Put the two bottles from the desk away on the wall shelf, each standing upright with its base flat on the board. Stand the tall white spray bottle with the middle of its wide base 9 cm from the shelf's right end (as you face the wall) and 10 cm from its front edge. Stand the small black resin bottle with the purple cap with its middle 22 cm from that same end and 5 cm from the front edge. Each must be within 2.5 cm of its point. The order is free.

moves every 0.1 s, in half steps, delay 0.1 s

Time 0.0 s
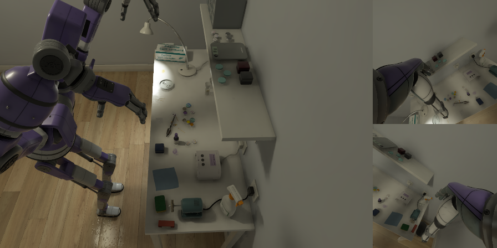C552 R461627358500600500600500505096t515488623i521606624m504606625r487607622e389627325 L462613460500600500400500495096t515512623i521394624m504394625r487393622e413619504

hold
R503508500 L503508500
R506526500500500503500e495512506 L508528499499500501500e509524502
R507542501e491528510 L520554502499500504500e520546502
R503546500e492540509 L529572504501500508500e528562501
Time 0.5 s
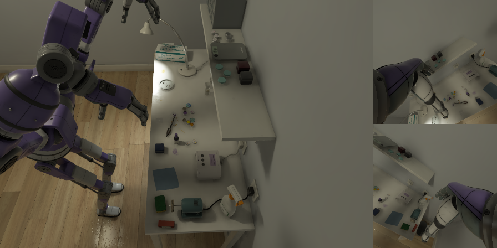C552 R462632358498600500600502505096t515488623i521606624m504606625r487607622e388629326 L464620460498600500400498495096t515512623i521394624m504394625r487393622e416624505

R497534500500500497500e492538506 L527564503499500507500e525554498
R493520499e489526506 L517542499499500504500e515538498
R492504501
R494496500
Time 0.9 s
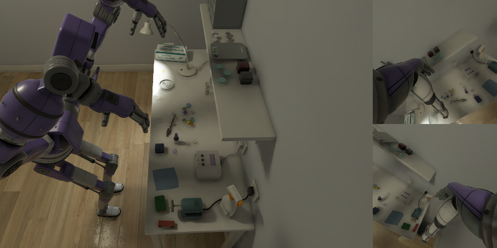C552 R461637358500600500600500505096t515488623i521606624m504606625r487607622e386635327 L468629460495600499400495495096t515512623i521394624m504394625r487393622e419633505

hold
R501504499500500500500
hold
R500506500t500504501i500496501m500496500r500496500
